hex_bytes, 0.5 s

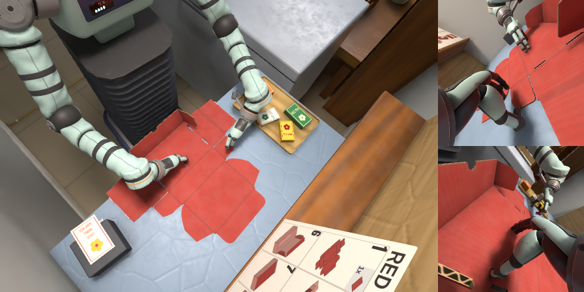R -82 891 257, 3 100 1, 81 -3 58, 81, tips 13 -10 102, 18 89 104, 4 90 105. L 125 884 358, -10 98 -19, 46 21 86, 29, tips 13 -11 91, 13 -68 91, 5 -37 62. Base. Camera 903, 9 93 36, 100 -9 0

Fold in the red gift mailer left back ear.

8008008008008008001B38008008008008008008008008008107D08E0800800800A41800800800800800800800800800800800800
